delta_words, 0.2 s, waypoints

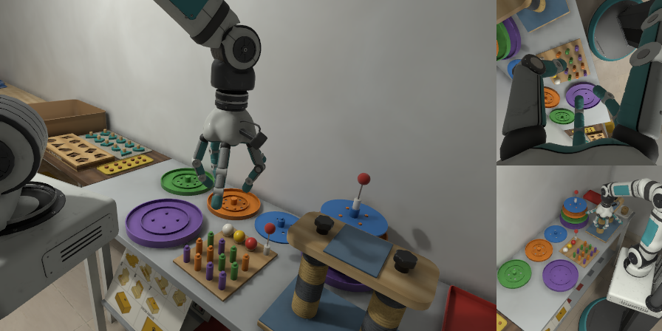R -20 275 541, 0 100 0, -93 0 38, 58, tips 0 -45 147, 113 -37 129, 20 27 147, -20 27 147, -113 -37 129. Base. Camera 583, 4 40 91, 100 -9 0

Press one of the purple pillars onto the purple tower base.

R right 0 close 20t500511499i500500500m493491499r507491499l500500500
